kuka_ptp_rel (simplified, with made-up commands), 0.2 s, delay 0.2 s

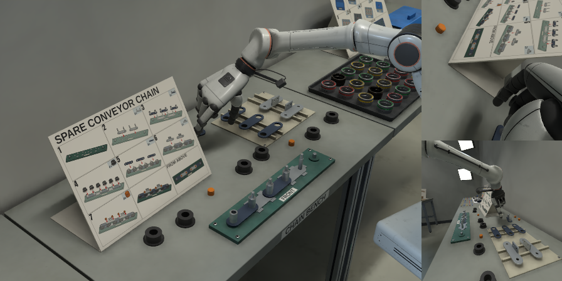R joints -25 32 76 23 60 -112, 666 399 74, 28 2 -96, -9 100 0, 77, tips 21 -1 177, 21 133 178, 9 62 105, -14 57 94, -31 55 85. Torso joints 414. Base. Camera -556 1233 968, 70 -47 -54, -54 -84 3

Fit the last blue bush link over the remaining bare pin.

PTP_REL {A1 -0.25, A2 5.90, A3 -9.65, A4 -3.00, A5 1.17, A6 3.78}
GRIP(76.6)
